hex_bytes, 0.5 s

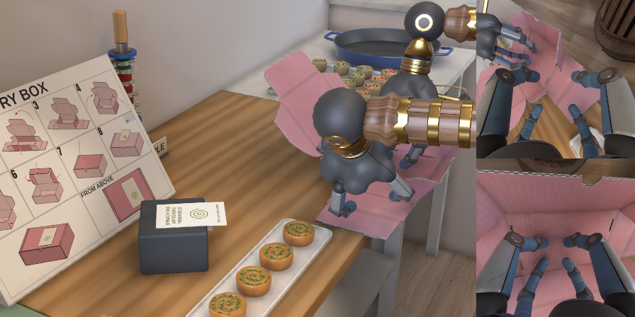R 332 621 1296, -14 98 -17, -95 -18 -26, 47, tips 0 -33 177, 34 0 178, 0 34 179, -35 0 179. L 229 565 1081, 30 70 65, 76 23 -60, 90, tips 0 55 179, 55 0 179, 0 -55 179, -56 0 179. Base. Camera 647, 0 43 90, 100 1 0

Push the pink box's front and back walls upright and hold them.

800800800800800800A678008008008008008008008008008008008007A77C07FD7D8A3B4748A2800800800800800800800800800800800800800800800
